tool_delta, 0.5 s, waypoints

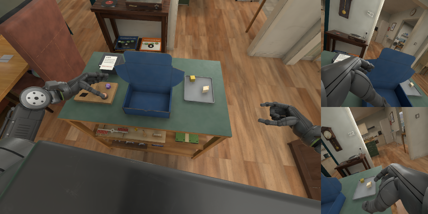R 353 399 207, -79 47 40, 45 0 89, 35, tips 12 6 104, 12 72 105, 5 36 62, -9 34 56, -18 32 50. L -219 398 325, 88 47 6, 7 0 -100, 81, tips 13 10 103, 18 -89 104, 3 -90 105, -11 -90 102, -24 -88 86. Base. Camera 630, 0 87 50, 100 0 0

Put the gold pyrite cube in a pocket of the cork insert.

R499500499500500500501t500500500i500500500m500500499l500500500 L501501501i500500500m500500500 B498353417
